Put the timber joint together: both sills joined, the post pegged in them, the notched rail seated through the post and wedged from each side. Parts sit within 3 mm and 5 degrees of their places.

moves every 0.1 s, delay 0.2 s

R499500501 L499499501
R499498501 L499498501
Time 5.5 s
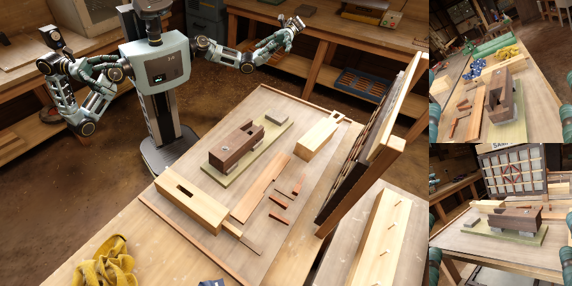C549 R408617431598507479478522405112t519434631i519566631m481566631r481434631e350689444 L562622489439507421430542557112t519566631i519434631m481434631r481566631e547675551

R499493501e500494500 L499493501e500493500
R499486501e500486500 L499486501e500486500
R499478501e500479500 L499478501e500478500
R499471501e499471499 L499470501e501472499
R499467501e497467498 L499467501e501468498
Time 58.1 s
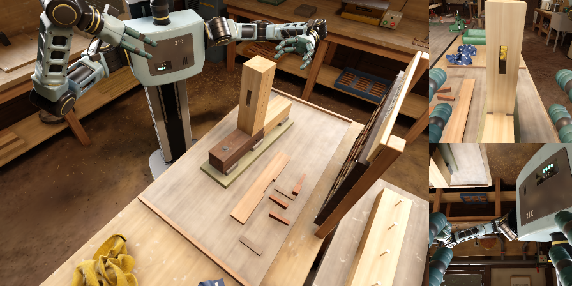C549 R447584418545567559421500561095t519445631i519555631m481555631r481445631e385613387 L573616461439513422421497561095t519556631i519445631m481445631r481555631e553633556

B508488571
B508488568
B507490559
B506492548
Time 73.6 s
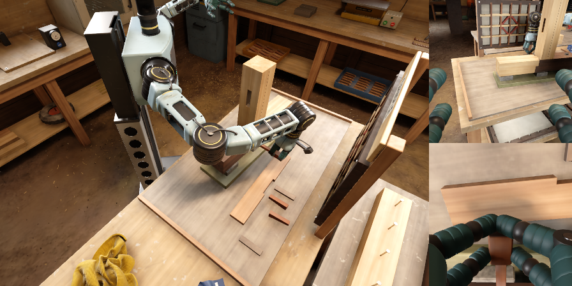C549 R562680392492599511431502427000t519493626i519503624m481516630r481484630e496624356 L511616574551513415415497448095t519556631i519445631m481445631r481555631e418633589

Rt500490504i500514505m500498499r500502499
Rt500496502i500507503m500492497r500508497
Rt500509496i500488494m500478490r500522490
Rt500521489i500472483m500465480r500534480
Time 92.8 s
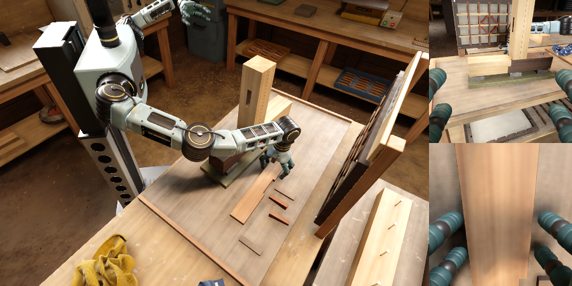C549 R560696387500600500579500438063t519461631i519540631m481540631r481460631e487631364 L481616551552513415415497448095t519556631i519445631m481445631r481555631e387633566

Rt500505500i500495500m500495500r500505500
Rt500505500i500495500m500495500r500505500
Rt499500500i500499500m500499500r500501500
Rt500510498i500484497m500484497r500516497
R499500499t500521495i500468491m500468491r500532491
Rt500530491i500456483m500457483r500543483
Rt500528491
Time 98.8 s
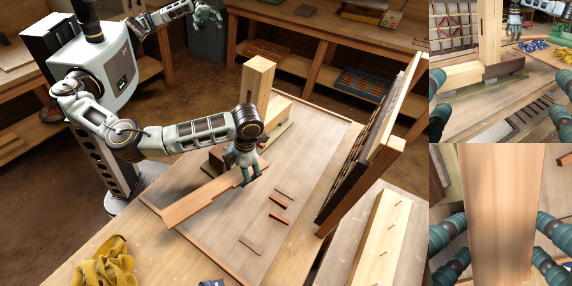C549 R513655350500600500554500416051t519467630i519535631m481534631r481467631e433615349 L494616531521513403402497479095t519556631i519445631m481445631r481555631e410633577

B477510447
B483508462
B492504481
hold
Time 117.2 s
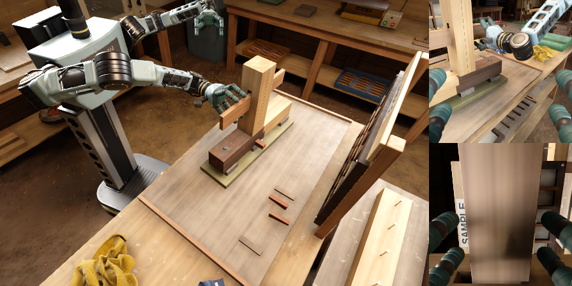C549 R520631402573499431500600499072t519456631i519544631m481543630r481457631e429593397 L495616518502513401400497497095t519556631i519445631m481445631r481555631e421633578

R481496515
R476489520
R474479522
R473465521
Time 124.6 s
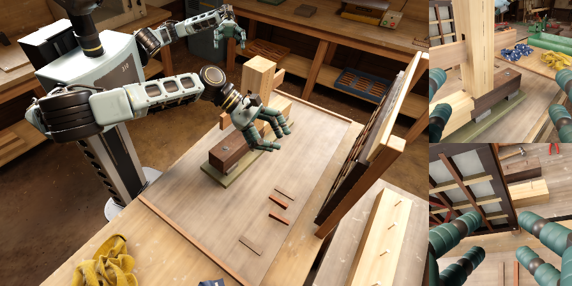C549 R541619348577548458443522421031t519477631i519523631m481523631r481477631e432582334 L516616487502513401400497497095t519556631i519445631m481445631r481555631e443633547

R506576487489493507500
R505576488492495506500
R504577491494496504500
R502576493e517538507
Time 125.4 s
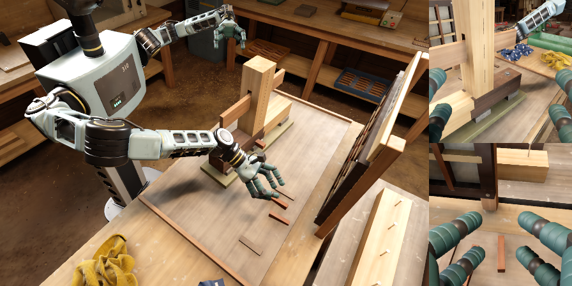C549 R545666341575550457451500413031t519477631i519523631m481523631r481477631e442604336 L516616487502513401400497497095t519556631i519445631m481445631r481555631e443633547

R498522499
R498511499
hold
hold
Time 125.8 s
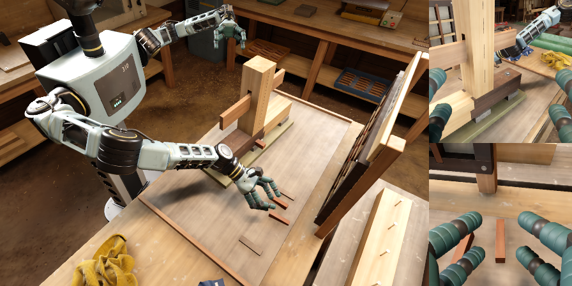C549 R545678341575550458451500413031t519477631i519523631m481523631r481477631e444610338 L516616487502513401400497497095t519556631i519445631m481445631r481555631e443633547

hold
hold
R499501500
R500503499
R501507498
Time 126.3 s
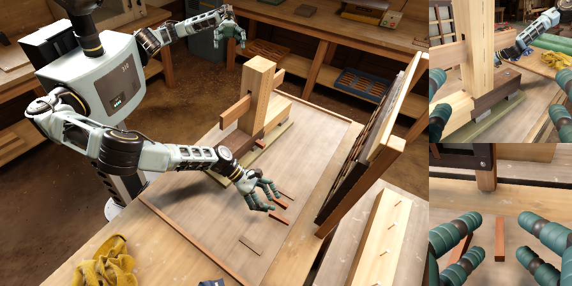C549 R545678341575550458451500413031t519477631i519523631m481523631r481477631e444610338 L516616487502513401400497497095t519556631i519445631m481445631r481555631e443633547

R503511497500501500500
R504515496
R506519496
R506522495
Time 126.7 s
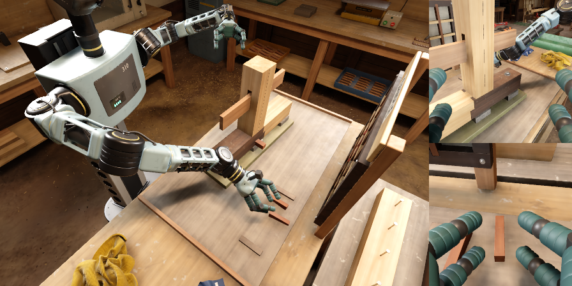C549 R546681340575550457451500413031t519477631i519523631m481523631r481477631e445613339 L516616487502513401400497497095t519556631i519445631m481445631r481555631e443633547

R507523495
R506521495
R505517496t500505500i500495500m500495500r500506500
R503513497
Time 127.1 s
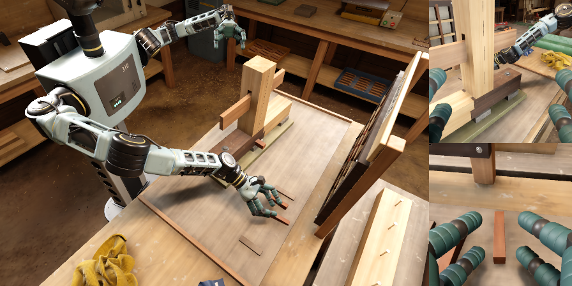C549 R549688339575550457450500413031t519477631i519523631m481523631r481477631e446619342 L516616487502513401400497497095t519556631i519445631m481445631r481555631e443633547

R502508498t500505500i500494500m500495500
R500505499t500505500i500494500m500495500r500506500
Rt500505500i500495500m500495500r500506500
Rt500505500i500495500m500495500
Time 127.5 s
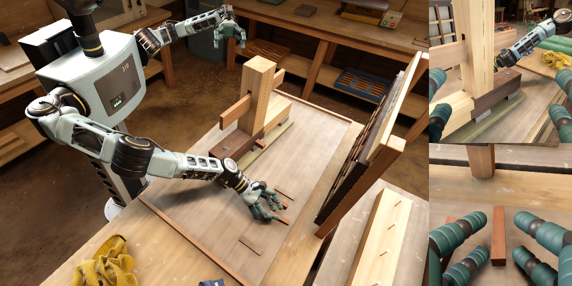C549 R550692338575550457450500413021t519482631i519518631m481518631r481482631e447622344 L516616487502513401400497497095t519556631i519445631m481445631r481555631e443633547

Rt500505500i500494500m500495500r500506500
Rt500505500i500495500m500499500r500501500
Rt500505500i500494500
Rt500505500i500494500m500500499
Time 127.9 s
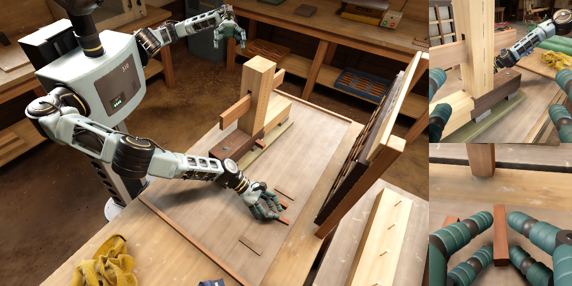C549 R550692338575550457450500413008t519488631i519512631m481514632r481487632e447623344 L516616487502513401400497497095t519556631i519445631m481445631r481555631e443633547

Rt500505500i500494500
Rt500502499i500496498m500494498r500506498
R499499500t500509495i500485492m500482493r500518492
R499497500t500512493i500481489m500478490r500522489
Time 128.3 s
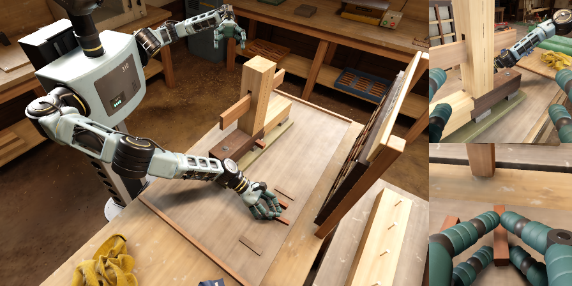C549 R550692338575550457450500413000t519493631i519507632m481515631r481486632e447623344 L516616487502513401400497497095t519556631i519445631m481445631r481555631e443633547

R499495500t500505498i500492496m500489496r500512496
R499488500t499500500i500498499m500495499r500506498
R499483499t500499500i500499499
R499479499
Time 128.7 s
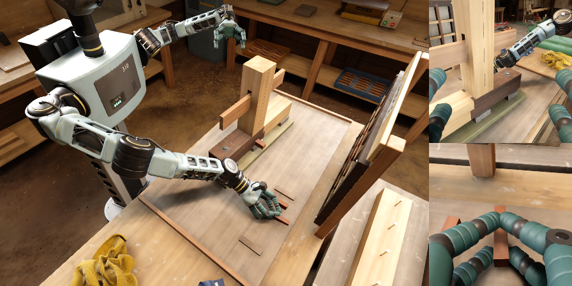C549 R550692338575550457450500413000t519494630i519505630m481513631r481488631e447622344 L516616487502513401400497497095t519556631i519445631m481445631r481555631e443633547

R498480499t500501499
hold
Rm500494498e501493501
R499496500
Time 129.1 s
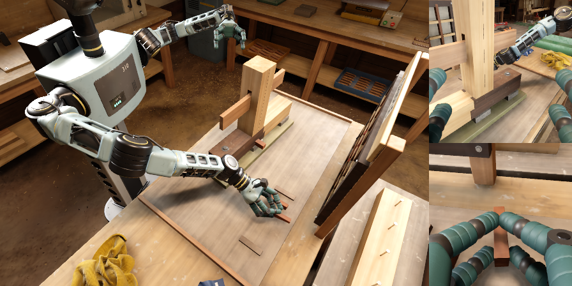C549 R550686338575550457450500413000t519492630i519506630m481514632r481488632e446618342 L516616487502513401400497497095t519556631i519445631m481445631r481555631e443633547

Rt500502500i500497499
hold
hold
R498494499t500502499
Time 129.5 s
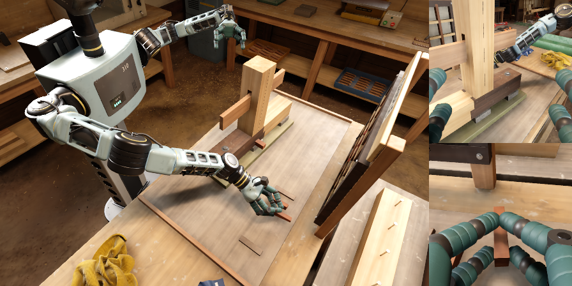C549 R550685338575550457450500413000t519493630i519506630m481514632r481488632e446617342 L516616487502513401400497497095t519556631i519445631m481445631r481555631e443633547

R498486500
R497471501500499500500
R496457503500496501500
R494443506500492502500
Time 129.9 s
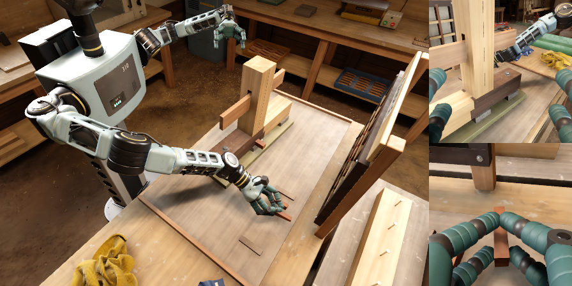C549 R550683338575550457450500413000t519493630i519506630m481514632r481488632e446614341 L516616487502513401400497497095t519556631i519445631m481445631r481555631e443633547

R492434509501488503500
R489428513501485504500e475457475
R487426517501483504500
R484427522501481504500
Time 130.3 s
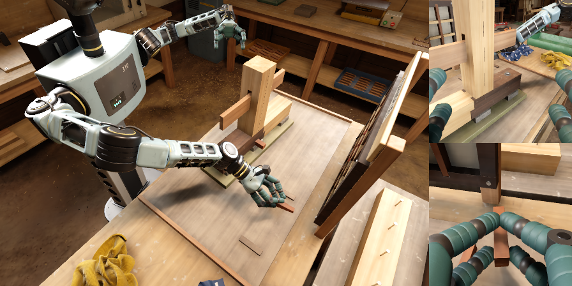C549 R549666340577552463458499409000t519493630i519506630m481514632r481488632e441602335 L516616487502513401400497497095t519556631i519445631m481445631r481555631e443633547

R482428527501479504500
R479431531501479503500
R476433535501478503500
R474437538501477502500e471469493
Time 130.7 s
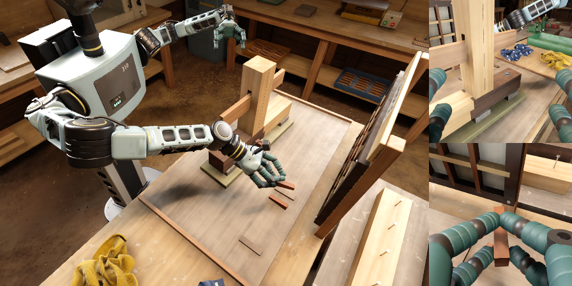C549 R544644347580556479476498403000t519493630i519506630m481514632r481488632e432589329 L516616487502513401400497497095t519556631i519445631m481445631r481555631e443633547

R472440541501476502500
R470444544501476501500
R469448546501475501500
R468453548501474500500
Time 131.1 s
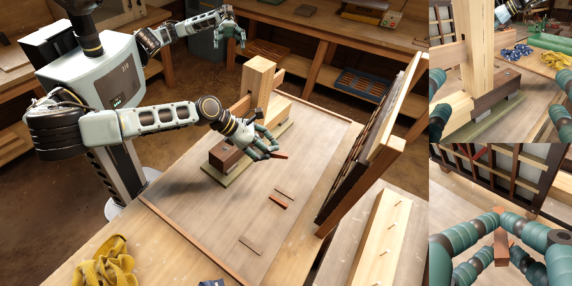C549 R537625360582558499499499400000t519493630i519506630m481514632r481488632e423581327 L516616487502513401400497497095t519556631i519445631m481445631r481555631e443633547

R468458549501473499500
R469464548502473498500
R470470546502473497500
R472477542502473497500
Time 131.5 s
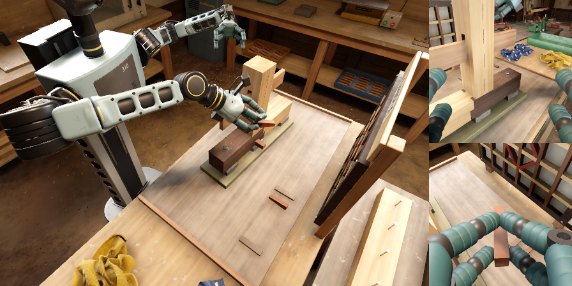C549 R528611375579558521526499403000t519493630i519506630m481514632r481488632e418579324 L516616487502513401400497497095t519556631i519445631m481445631r481555631e443633547

R475484537502473496500
R479492531503474496500
R483500526503476495500
R489508520503480495500
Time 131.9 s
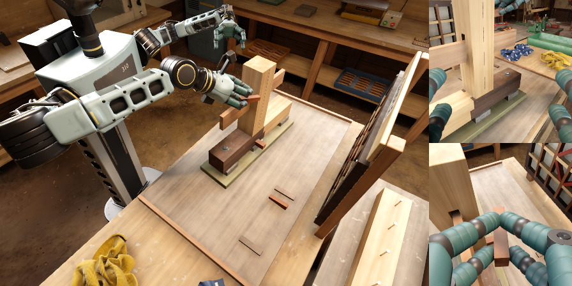C549 R519604388572555543551499414000t519493630i519506630m481514632r481488632e417583321 L516616487502513401400497497095t519556631i519445631m481445631r481555631e443633547

R493514515503485496500
R497518511
R500519508501495499500e506508500
R501515505e505504501
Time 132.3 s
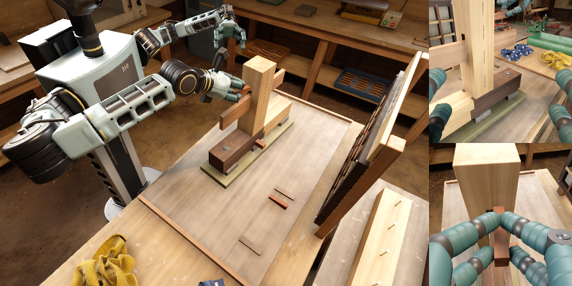C549 R516606395564551558568499427000t519493630i519506630m481514632r481488632e420590319 L516616487502513401400497497095t519556631i519445631m481445631r481555631e443633547

R501511503
hold
hold
R499501500
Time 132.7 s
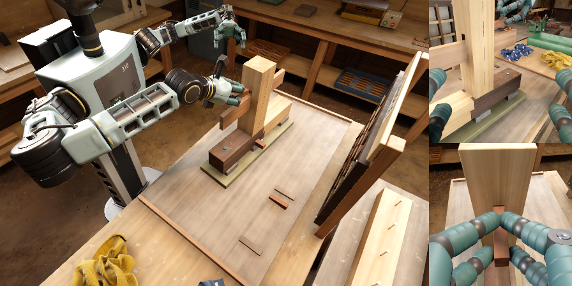C549 R517611397562550560570499429000t519493630i519506630m481514632r481488632e421591319 L516616487502513401400497497095t519556631i519445631m481445631r481555631e443633547

hold
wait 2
R498501499
R499503500
R499507500
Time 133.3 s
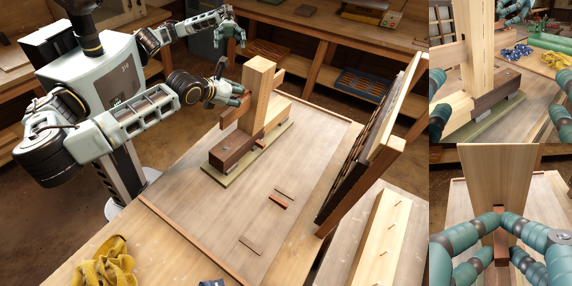C549 R517612397562550560570499429000t519493630i519506630m481514632r481488632e421591319 L516616487502513401400497497095t519556631i519445631m481445631r481555631e443633547

R500510501
R501511502501500500500
R502509503
R503506504
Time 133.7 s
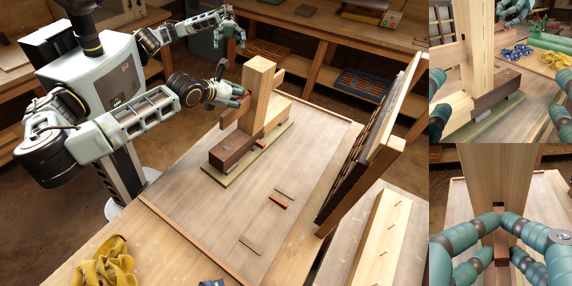C549 R517614398562550560570499429000t519493630i519506630m481514632r481488632e422592319 L516616487502513401400497497095t519556631i519445631m481445631r481555631e443633547

R504503505500500500500
R504501505
R504500506
R504500505
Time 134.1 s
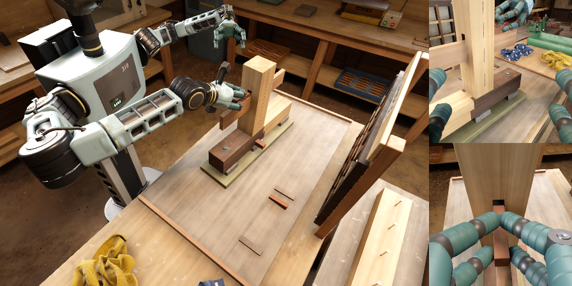C549 R519616399562550560570499429000t519493630i519506630m481514632r481488632e423593320 L516616487502513401400497497095t519556631i519445631m481445631r481555631e443633547

R503500504
hold
hold
hold
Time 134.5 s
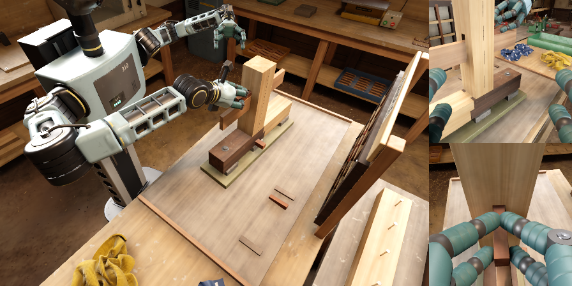C549 R520616401562550560570499429000t519493630i519506630m481514632r481488632e425592321 L516616487502513401400497497095t519556631i519445631m481445631r481555631e443633547

hold
R500500501
R501500502
R504500505
R506500507
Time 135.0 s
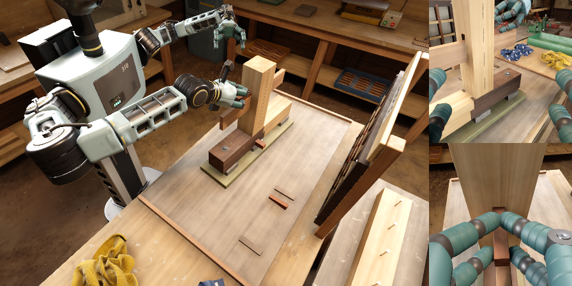C549 R521616401562550560570499429000t519493630i519506630m481514632r481488632e425592322 L516616487502513401400497497095t519556631i519445631m481445631r481555631e443633547

R507500509
R508500509
R507500508
R506500507
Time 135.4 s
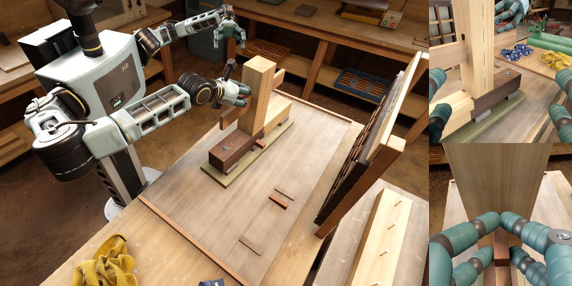C549 R523616404562550560570499429000t519493630i519506630m481514632r481488631e428592324 L516616487502513401400497497095t519556631i519445631m481445631r481555631e443633547

R504500505
R502500503
hold
hold
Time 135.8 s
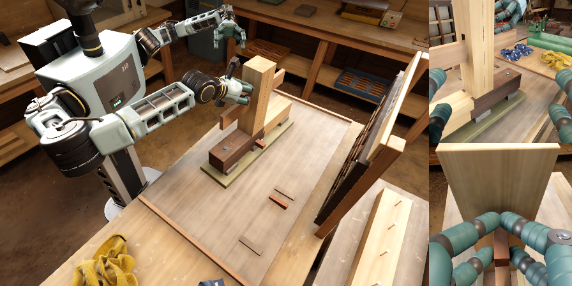C549 R525616405562550560570499429000t519493630i519506630m481514632r481488631e430592326 L516616487502513401400497497095t519556631i519445631m481445631r481555631e443633547

hold
Rr500506498
Rt500498500i500501499m500497498r500502498
Rt500491501i500509500m500503499r500496499
Rt500487501i500514501m500507500r500492500
Rt500487501i500513501m500507500r500492500
Rt500489500
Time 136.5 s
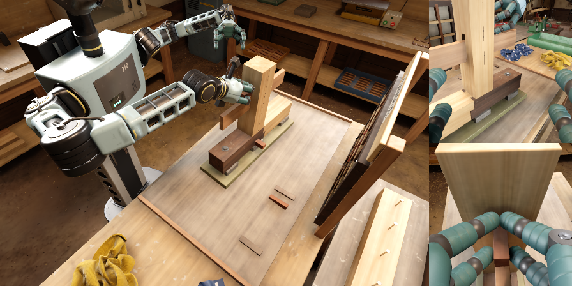C549 R525616406562550560570499429005t519489630i519510630m481515631r481486631e430592326 L516616487502513401400497497095t519556631i519445631m481445631r481555631e443633547

Rt500492500
Rm500501500
hold
hold
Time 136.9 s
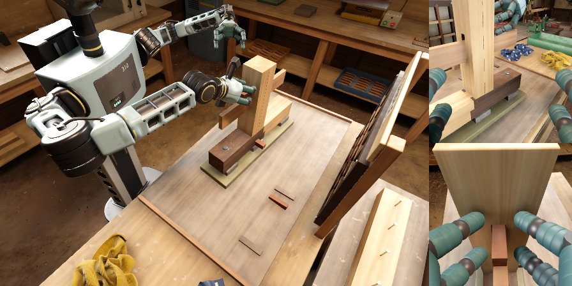C549 R525616406562550560570499429028t519477631i519520631m481521631r481479631e430592326 L516616487502513401400497497095t519556631i519445631m481445631r481555631e443633547

Rt500500501
Rt500503499i500494498m500493498r500507498
Rt500508498i500488496m500487496r500512496
Rt500510497i500486495m500485495r500515495
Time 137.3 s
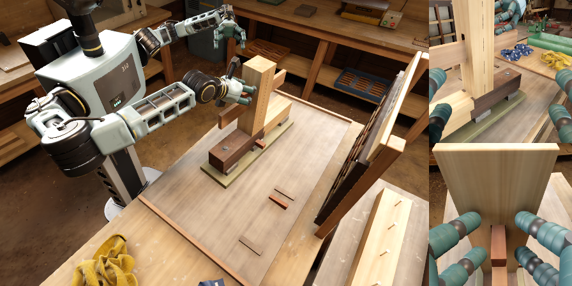C549 R525616406562550560570499429028t519476631i519520631m481520631r481480631e430592326 L516616487502513401400497497095t519556631i519445631m481445631r481555631e443633547

Rt500501501i500505501m500505501r500496501
Rt500497502m500509503r500491503
R497498499t500493502i500514503m500514502r500487503
R496496498t500493501m500508501r500491501
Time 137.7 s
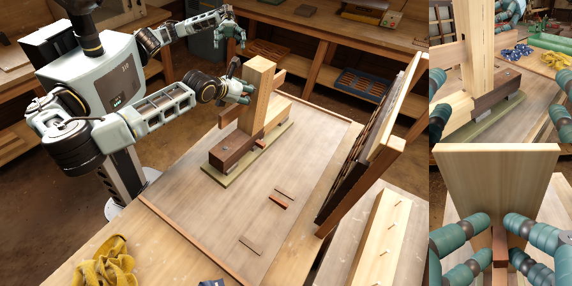C549 R525616406562550560570499429018t518481630i519516629m481517630r481483630e430592326 L516616487502513401400497497095t519556631i519445631m481445631r481555631e443633547

R494492495m500504500r500496500
R490487490t500498500
R487479487m500499500r500501500
R485472485t500501500
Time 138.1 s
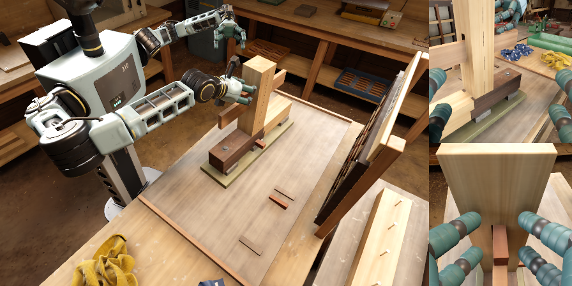C549 R524615405562550560570499429033t518475631i519524631m481525631r481475631e429592325 L516616487502513401400497497095t519556631i519445631m481445631r481555631e443633547

R487462487
R490454490e492486501
R493445495e497482507
R496439497e500479512
